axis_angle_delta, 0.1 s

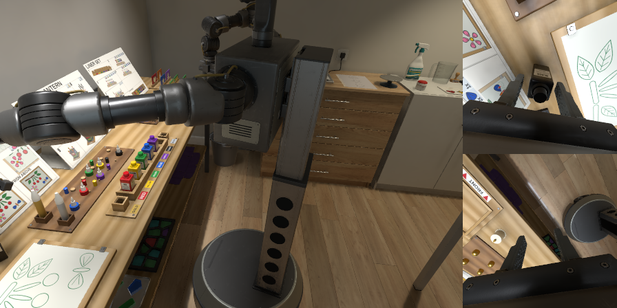R 416 -442 174, 0 0 -100, -98 18 0, 50. L 561 631 57, -1 0 -100, -93 38 1, 57. Base. Camera -164 882 668, 26 -80 -54, -94 -34 5

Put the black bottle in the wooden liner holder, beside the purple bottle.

right position: 0.0 0.0 0.0
left position: 0.0 0.1 -0.1; rotation: 0.38 -0.92 0.03 0.2; gripper: 2.4
base: 0.0 0.0 0.0
